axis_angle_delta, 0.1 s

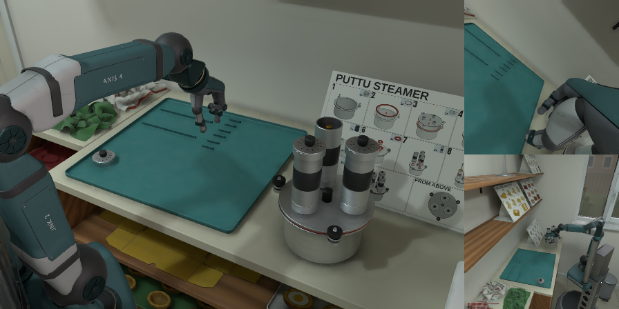R 423 201 231, 1 -1 -100, 88 47 1, 20, tips 15 22 124, 15 72 126, 6 43 74. Base. Camera 60 -690 781, 35 75 -56, 90 -43 -2

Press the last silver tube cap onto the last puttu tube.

position: -3.2 4.9 -2.1; rotation: 0.04 0.09 1.00 7.5; gripper: 2.0; thumb: 0.0 0.0 0.0; index: 0.0 0.0 0.0; middle: 0.0 0.0 0.0
base: 0.0 0.0 0.0
